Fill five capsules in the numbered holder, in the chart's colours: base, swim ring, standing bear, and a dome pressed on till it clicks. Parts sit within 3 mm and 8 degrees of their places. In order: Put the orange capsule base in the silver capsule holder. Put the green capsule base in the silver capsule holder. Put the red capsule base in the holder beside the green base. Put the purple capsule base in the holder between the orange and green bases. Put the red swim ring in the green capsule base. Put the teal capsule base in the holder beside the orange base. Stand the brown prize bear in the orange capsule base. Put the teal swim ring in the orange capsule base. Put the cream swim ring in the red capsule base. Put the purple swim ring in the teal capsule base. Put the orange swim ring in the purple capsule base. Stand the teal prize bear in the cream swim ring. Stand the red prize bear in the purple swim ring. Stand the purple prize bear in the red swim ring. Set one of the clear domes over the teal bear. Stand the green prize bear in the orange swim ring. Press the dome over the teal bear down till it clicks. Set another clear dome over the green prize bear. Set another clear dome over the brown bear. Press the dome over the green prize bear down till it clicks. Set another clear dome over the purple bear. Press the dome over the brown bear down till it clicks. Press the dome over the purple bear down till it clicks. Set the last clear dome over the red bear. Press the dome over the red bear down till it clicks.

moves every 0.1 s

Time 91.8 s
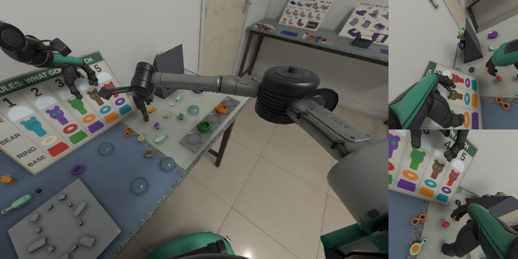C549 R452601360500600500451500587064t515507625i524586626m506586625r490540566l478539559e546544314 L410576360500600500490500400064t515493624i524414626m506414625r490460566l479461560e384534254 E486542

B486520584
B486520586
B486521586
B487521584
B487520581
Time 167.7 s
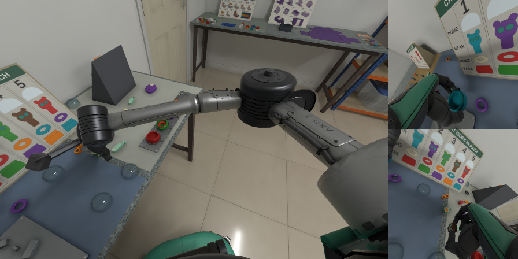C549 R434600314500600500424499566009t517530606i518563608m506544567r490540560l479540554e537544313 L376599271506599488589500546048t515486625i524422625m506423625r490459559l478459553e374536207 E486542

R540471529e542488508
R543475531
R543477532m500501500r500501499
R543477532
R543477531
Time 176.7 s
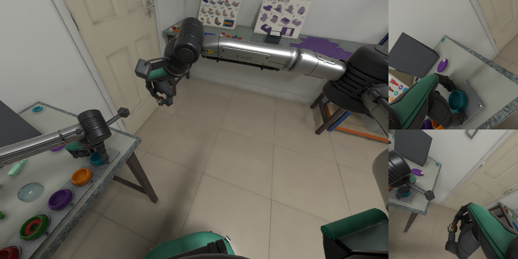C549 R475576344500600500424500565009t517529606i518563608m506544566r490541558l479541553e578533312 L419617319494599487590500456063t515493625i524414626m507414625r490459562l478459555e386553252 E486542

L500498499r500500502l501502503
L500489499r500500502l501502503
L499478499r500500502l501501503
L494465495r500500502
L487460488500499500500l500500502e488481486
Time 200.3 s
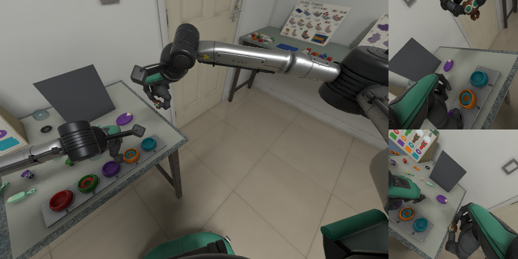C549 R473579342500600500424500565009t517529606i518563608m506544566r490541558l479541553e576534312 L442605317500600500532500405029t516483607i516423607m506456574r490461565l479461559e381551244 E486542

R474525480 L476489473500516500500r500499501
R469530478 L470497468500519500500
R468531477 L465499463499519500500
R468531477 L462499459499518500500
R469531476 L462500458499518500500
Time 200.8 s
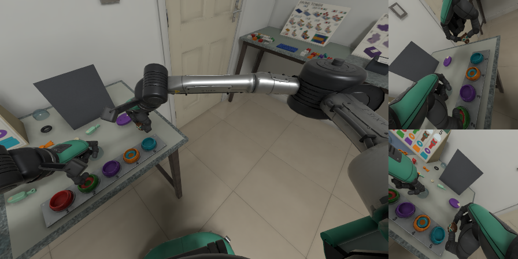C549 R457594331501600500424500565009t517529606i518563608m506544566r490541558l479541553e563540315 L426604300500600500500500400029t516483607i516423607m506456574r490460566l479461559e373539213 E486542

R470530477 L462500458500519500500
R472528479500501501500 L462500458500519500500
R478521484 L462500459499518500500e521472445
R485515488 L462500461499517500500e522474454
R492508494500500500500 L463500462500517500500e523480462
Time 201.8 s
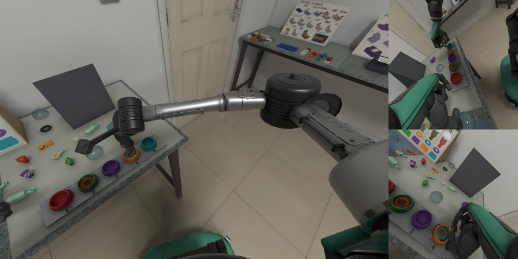C549 R445605322500600500424500565009t517529606i518563608m506544566r490541558l479541553e549547314 L388603259500600501442501418029t516483607i516423607m506456574r490460566l479461559e392521168 E486542

L463500458499519499500
L462500458499520500500
L462500459499520500500
L462500459499519500500
L463500459498519500500
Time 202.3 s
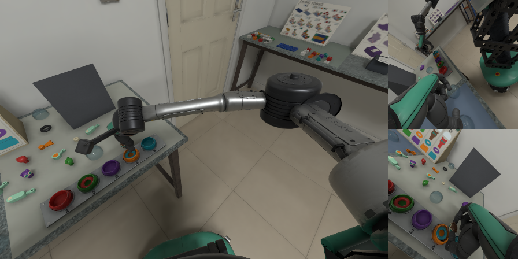C549 R445605322500600500424500565009t517529606i518563608m506544566r490541558l479541553e549547314 L369603238500600502419501441029t516483607i516423607m506456574r490460566l479461559e394525164 E486542

L464500460498519500500
L469500466498516501500
L477500475498512501500
L487500486498507500500
L495500494499503500500
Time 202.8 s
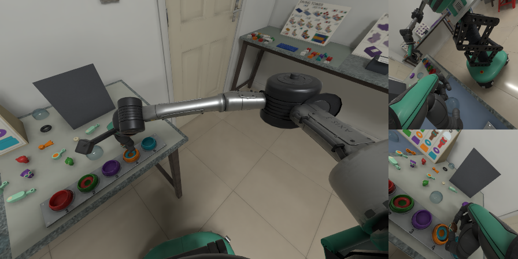C549 R446605322500600500424500565009t517529606i518563608m506544566r490541558l479541553e549547314 L357603225500600501409500458029t516483607i516423607m506456574r490460566l479461559e391526167 E486542

hold
L500500500
hold
R501506500
R502516499
R503523499
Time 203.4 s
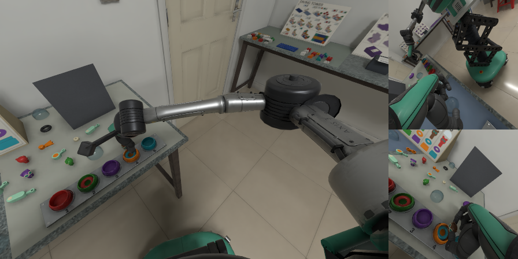C549 R446608322500600500424500565009t517529606i518563608m506544566r490541558l479541553e550549314 L357603225500600500409500459029t516483607i516423607m506456574r490460566l479461559e391526168 E486542

R502524500
R501521500
R500516500
R499509500
hold
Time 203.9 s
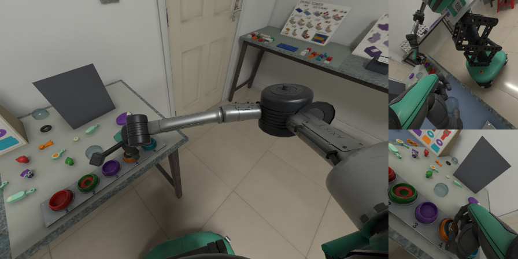C549 R446617322500600500424500565009t517529606i518563608m506544566r490541558l479541553e549553313 L357603225500600500409500459029t516483607i516423607m506456574r490460566l479461559e391526168 E486542

hold
hold
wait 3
R501499501
hold
hold
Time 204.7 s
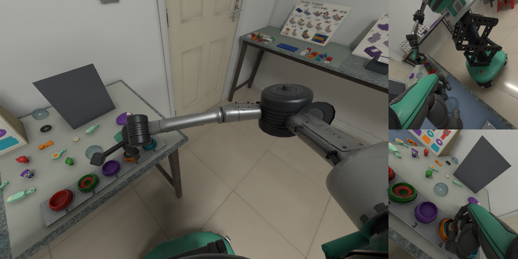C549 R446617322500600500424500565009t517529606i518563608m506544566r490541558l479541553e549553313 L357603225500600500409500459029t516483607i516423607m506456574r490460566l479461559e391526168 E486542

hold
Rt501501500i500497499
Rt501500500i500499500
Rt500499500i500501500
Rt499498500i500502500
Rt499498500
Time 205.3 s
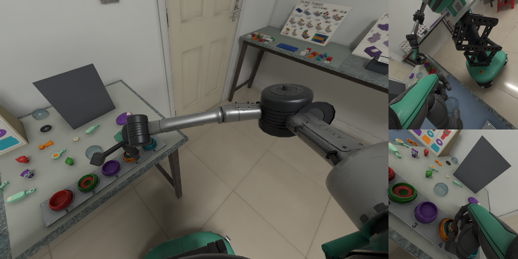C549 R446617322500600500424500565011t518528607i518564608m506544566r490541558l479541553e549553313 L357603225500600500409500459029t516483607i516423607m506456574r490460566l479461559e391526168 E486542

Rt499497500i500502500
Rt499495500i499506500m500500502r500500502l500500502
Rm500499505r500500503l500499504
Rm500500506r500500504
Rm500500505r500500504l500500503
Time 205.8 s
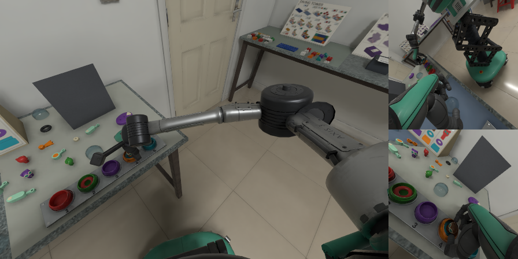C549 R446617322500600500424500565020t516523607i517570608m506544570r490541561l478540556e549553313 L357603225500600500409500459029t516483607i516423607m506456574r490460566l479461559e391526168 E486542

R500497500m500500504l500500502
R500489500
R497479500r500500502l500500501
R488469501500499500500l500500501
R475467502500498500500
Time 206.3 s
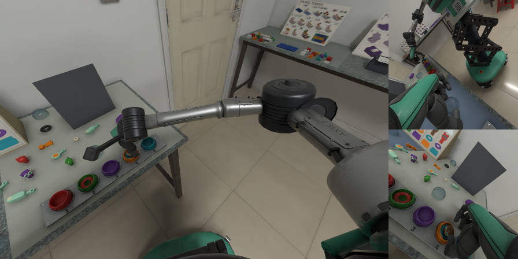C549 R444610322500600500424500565020t516522607i517571608m506544574r490541565l478540558e548549314 L357603225500600500409500459029t516483607i516423607m506456574r490460566l479461559e391526168 E486542

R461477505500497500500r500499501
R451489506500496500500l501499501
R448497507500496500500
R452499506500496500500
R463500504500497501500
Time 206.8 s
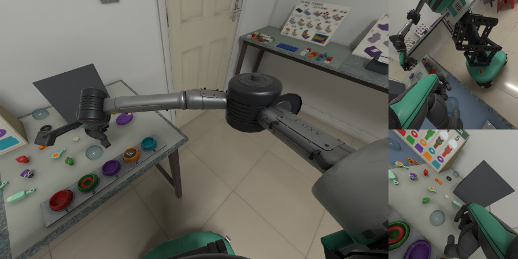C549 R422604325501600499420501560020t516522607i517571608m506544574r490540566l479539559e527546309 L357603225500600500409500459029t516483607i516423607m506456574r490460566l479461559e391526168 E486542

R475500503501498501500
hold
R497500501
hold
R500500500
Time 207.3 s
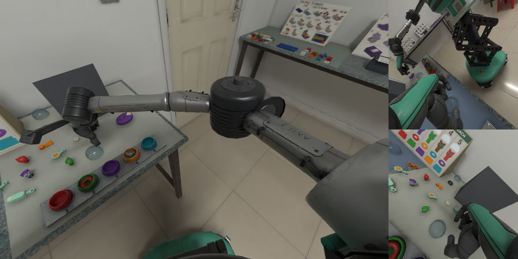C549 R415604326500600500419500559020t516522607i517571608m506544574r490540566l479539560e520546306 L357603225500600500409500459029t516483607i516423607m506456574r490460566l479461559e391526168 E486542

hold
B499503500
B498506500
B497511500
B496515500
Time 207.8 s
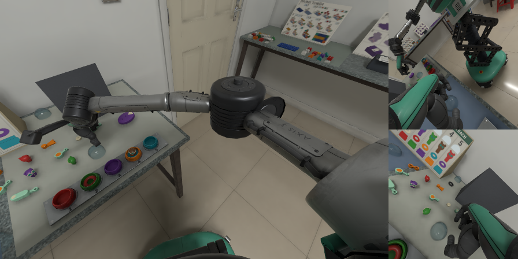C549 R415604326500600500419500559020t516522607i517571608m506544574r490540566l479539560e520546307 L357603225500600500409500459029t516483607i516423607m506456574r490460566l479461559e391526168 E486542

B495519500
B494522500
B493526500
B492530500
B491533500
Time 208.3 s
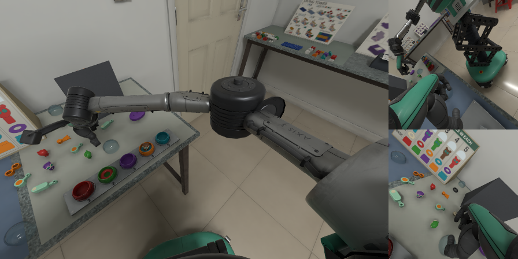C549 R415604326500600500419500559020t516522607i517571608m506544574r490540566l479539560e521546307 L357603225500600500409500459029t516483607i516423607m506456574r490460566l479461559e392526168 E486542

B490536500
B489539500
B489542500
B488544500
B488546500
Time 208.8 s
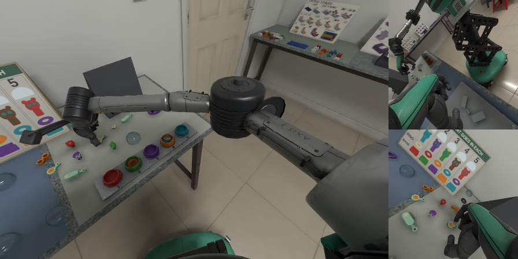C549 R415604326500600500419500559020t516522607i517571608m506544574r490540566l479539560e522546307 L357603225500600500409500459029t516483607i516423607m506456574r490460566l479461559e393526169 E486542

B487548500
B487549500
B486550500
B486551500
B486551500
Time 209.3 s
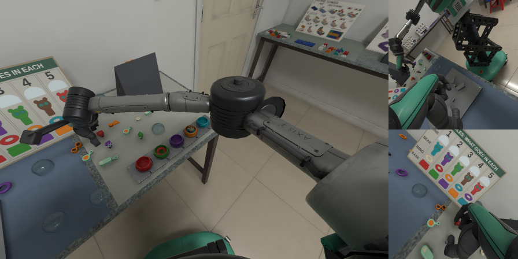C549 R415604326500600500419500559020t516522607i517571608m506544574r490540566l479539560e522546308 L357603225500600500409500459029t516483607i516423607m506456574r490460566l479461559e393526169 E486542

B486551500
B486551500
B486550500
B487549500
B487548500
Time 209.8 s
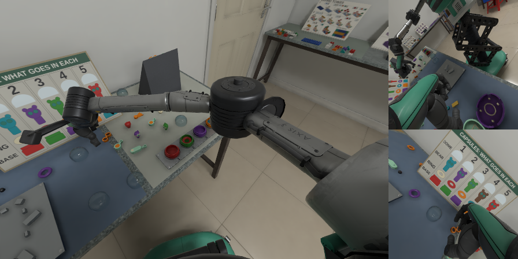C549 R415604326500600500419500559020t516522607i517571608m506544574r490540566l479539560e523546308 L357603225500600500409500459029t516483607i516423607m506456574r490460566l479461559e394526169 E486542

B488546500
B488544500
B489541500
B489539500
B490536500
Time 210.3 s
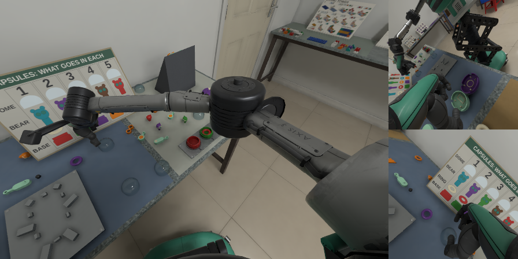C549 R415604326500600500419500559020t516522607i517571608m506544574r490540566l479539560e522546307 L357603225500600500409500459029t516483607i516423607m506456574r490460566l479461559e393526169 E486542

B491533500
B492530500
B493526500
B494523500
B495518500
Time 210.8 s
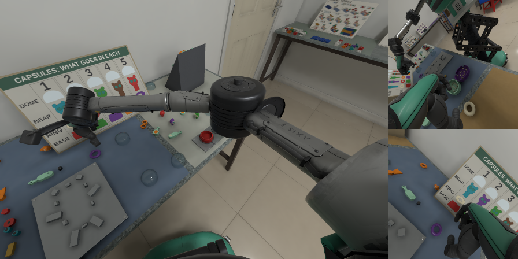C549 R415604326500600500419500559020t516522607i517571608m506544574r490540566l479539560e521546307 L357603225500600500409500459029t516483607i516423607m506456574r490460566l479461559e392526168 E486542

B496515500
B497510500
B498506500
hold
hold
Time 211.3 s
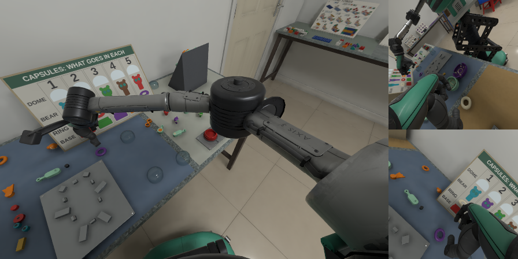C549 R415604326500600500419500559020t516522607i517571608m506544574r490540566l479539560e520546306 L357603225500600500409500459029t516483607i516423607m506456574r490460566l479461559e391526168 E486542

hold
hold
hold
R500507500i500501500 L500508500t500501500i500499500
R501516500t499494500i499506499 L501517501
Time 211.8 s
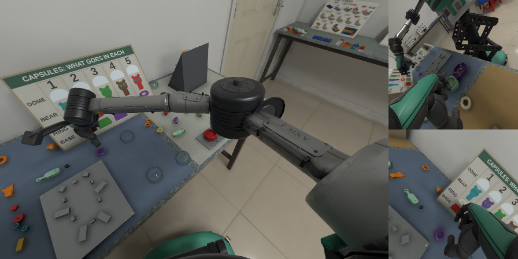C549 R415606326500600500419500559020t516522607i517571608m506544574r490540566l479539560e520547306 L357605225500600500409500459029t516484607i516422607m506456574r490460566l479461559e391526168 E486542

R501528499t499493500i499508499 L502528502
R500534499e498525492 L502534502
R500534500e498526491 L502533502
R501528500e498519492 L501527501
R501520500 L501521501
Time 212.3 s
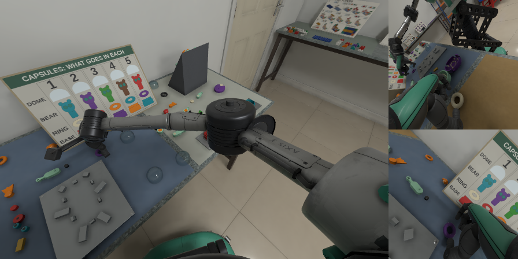C549 R416619326500600500419500559031t516516607i516579607m506544574r490540566l479539560e519556303 L358619226500600500409500459030t516484607i516422607m506456574r490460566l479461559e387529172 E486542

R501516499 L501517500
R500510500 L500510500
hold
L500500500
Lt500501500
Rt501502499i500497500 Lt500498500i500502501
Rt501505499i501495500 Lt500495499i500505500
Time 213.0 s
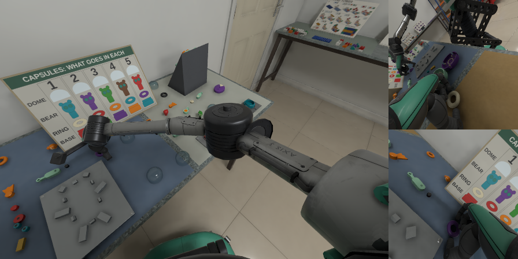C549 R415624326500600500419500559030t516516607i516578607m506544574r490540566l479539560e518558302 L358624226500600500409500459030t516484607i516422607m506456574r490460566l479461559e386530174 E486542

hold
Rt501505500i501495500 Lt501495500i501505500
Ri500495500 Li501505500
hold
Rt500499500i500500501 Lt500502500i499500500
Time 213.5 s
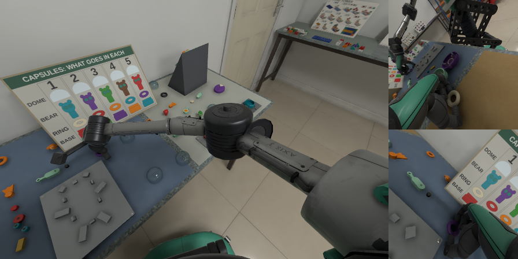C549 R415624326500600500419500559021t517522606i517571607m506544574r490540566l479539560e518558302 L358624226500600500409500459021t517478607i517429607m506456574r490460566l479461559e386530174 E486542

Ri500499500m500500499r500500499l500500499 Lt500500499i500501499m500500499r500500499l500500499
R500498500t499501499i500498499m500500497r500500497l500500497 L500498500t500499499i500502499m500500497r500500497l500500497
R500490500i501496499 L500490500t500497499i501504499
R501478500t500503499m500500497r500500497 L501478500m500500497r500500497
R503462501t500503500m500500497r500500497l501501498 L503463501t500497500i500504500m500500497r500500497l500500498
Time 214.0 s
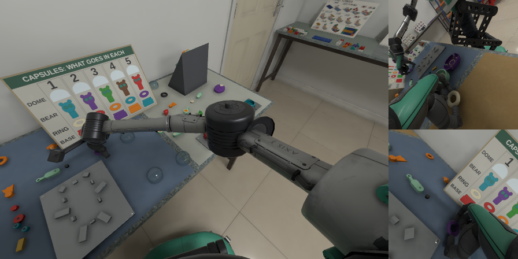C549 R416620326500600500419500559020t516522606i517570607m506544571r490540563l479539557e520556303 L358620226500600500409500459020t517478606i517430607m506456571r491460563l479460556e387529172 E486542

R508453503i500496500m500500497l501501498 L506453505m500500497l500499498
R523459510500503500500m500500497r500500497l500501498 L517459515500496500500m500500497r500499497l500499498
R538474517499507500500t501503499i500496499m500500497r500501498l500500498 L529472526500493499500t501497499i501504499m500500497l500499498
R549488523499509500500 L538486534500491499500
R553496525500509500500r499501499l500501499e547501513 L542494538500490499500t500497499m500499498r499499499
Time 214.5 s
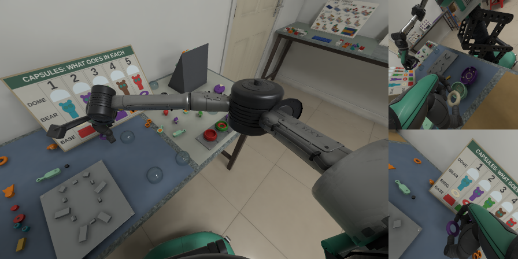C549 R429604332499600500424499565020t517522607i517570608m506544566r491541559l479540554e533549311 L368604235500600500412500452020t517478607i517430608m506456566r491459559l478459554e392525167 E486542

R554500526500508499500 L543499539500490500500
R554501525499508499500 L543500539500490500500
R553499525499508499500 L543500539501490500500
R553500525500509500500 L544500540501490499500e493502507
R553500525500509500500 L544500540501490499500
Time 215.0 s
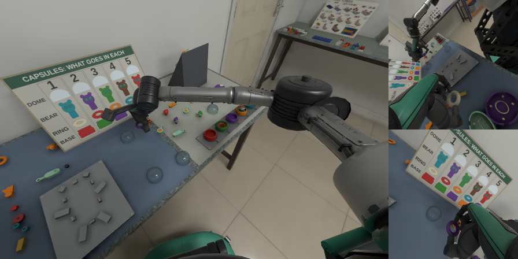C549 R456604345500600500434500575020t517522606i517570608m506544566r490541559l478541553e557548314 L390603255500600499422500437020t517478607i517430608m506455565r490459559l478459553e391524169 E486542

R554501525500509499500 L543500540501490500500
R554500525500508499500 L543500539501490500500
R553500525500508500500t499503499r500501499 L544500539501490500500
R553500524499508500500 L544500540501490500500
R553499525500509500500 L544500540501490500500
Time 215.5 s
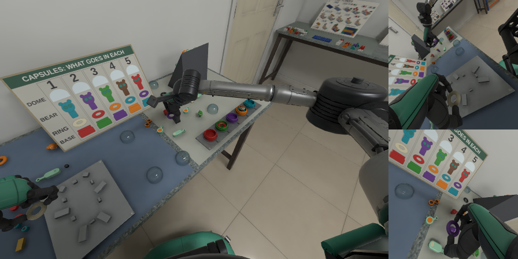C549 R483604358500600500446500584019t517523606i517570608m506544566r490542558l478541553e578547310 L412603275500600500434500425020t517478607i517430608m506455565r490459559l478459553e382525181 E486542

R553499525500509499500 L544500540501489500500
R554500525500509499500 L543499540501489500500
R554500525500508500500 L543499540500490500500
R554500525500508500500 L543500540500490500500
R553500525500508500500 L543500540501489500500
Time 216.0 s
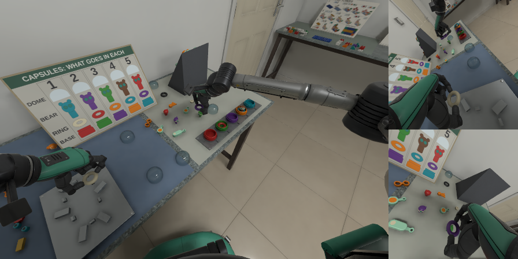C549 R510604371500600500460500591019t517523606i517570608m506544566r490542558l478541553e593545303 L434603295500600499448499415020t517478607i517430608m506455565r490459559l478459553e374536207 E486542

R553500525500509500500 L543500540501489500500e502526564
R553500524500509500500 L543500540501489500500
R553499524500509500500 L543500540500490500500
R554500524500508499500 L543500539500490500500
R554499525500508499500 L543499539501489500500
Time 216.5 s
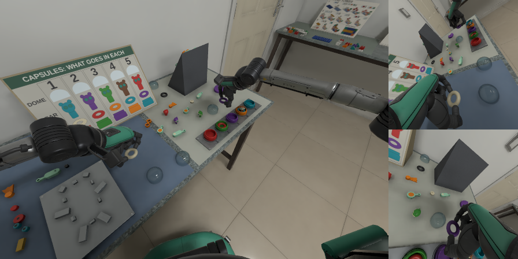C549 R537604383500600500474500597019t517523606i517570608m506544566r490542558l478541553e601543297 L456603315500600499464499407020t517478607i517430608m506455565r490459559l478459553e379550239 E486542

R553500525500509500500 L544500538501488500500e534516558
R553499525500509500500 L544500538500488500500
R552499524500508500500 L546500535500489501500
R549499522501508500500 L548500532500490500500
R539500518501507500500 L551500527501491500500
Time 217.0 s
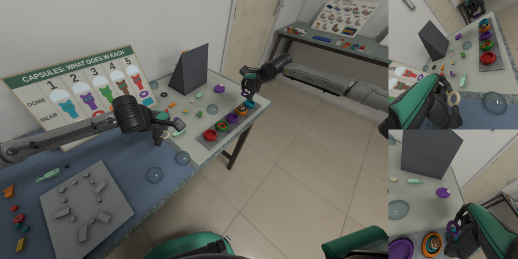C549 R564604396500600500488500599019t517523606i517570608m506544566r490542558l478541553e603543296 L479603333500600499483499401020t517478607i517430608m506455565r490459559l478459553e399557266 E486542

R528500513500505500500 L552500524501491500500e552504537
R515499507 L554501520501490500500e556501533
L555501518500490500500e559501527
R500498500501500499500 L555505516500490500500e561502521
L551509515500491500500e559501515
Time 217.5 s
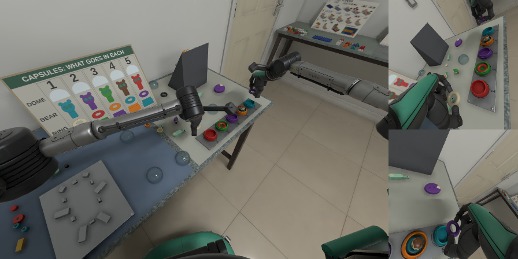C549 R571604399500600500493500600019t517523606i517570608m506544566r490542558l478541553e603543296 L507604344501600499500499400020t517478607i517430608m506455565r490459559l478459553e428558282 E486542

L540511512501493500500e547496510
L528508508501495500500e533491507
L513506504e517493504
L504503501
hold
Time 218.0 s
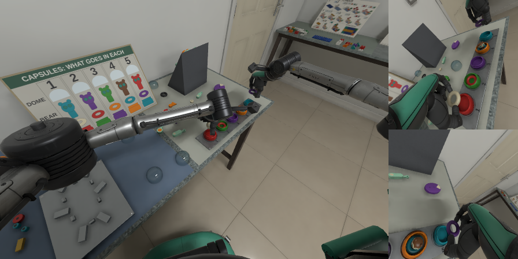C549 R571604399501600500493500600019t517523606i517570608m506544566r490542558l478541553e603543296 L519607347500600500508500400020t517478607i517430608m506455565r490459559l478459553e443555285 E486542

hold
L500507499
L501515498
L501518498
L500517498
